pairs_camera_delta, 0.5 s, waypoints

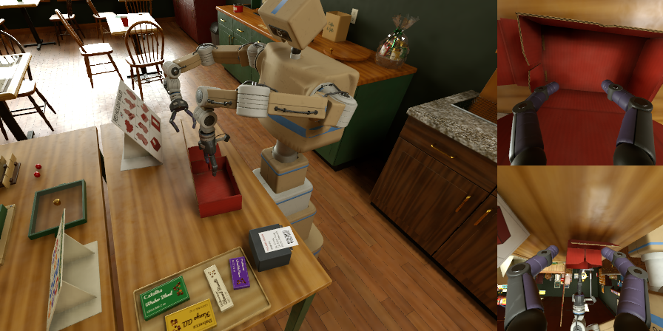R -321 -193 1316, 30 95 -2, 90 -28 33, 66, tips 0 -42 146, 0 41 147. L -156 4 1061, -2 75 66, 43 60 -67, 66, tips 0 41 146, 0 -41 147. Base. Camera 825, 2 -75 -66

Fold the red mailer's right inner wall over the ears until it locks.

R: position x=+0 y=+0 z=-1 grip=+1 thumb thumb_x=+0 thumb_y=+0 thumb_z=+0 index index_x=+0 index_y=+0 index_z=+0 | L: position x=+0 y=+1 z=+0 rotation rx=+0.0 ry=-0.1 rz=+0.2 grip=+1 thumb thumb_x=+0 thumb_y=-1 thumb_z=+0 index index_x=+0 index_y=+0 index_z=+0 | base forward=+4 left=+73 turn_left=-4.8
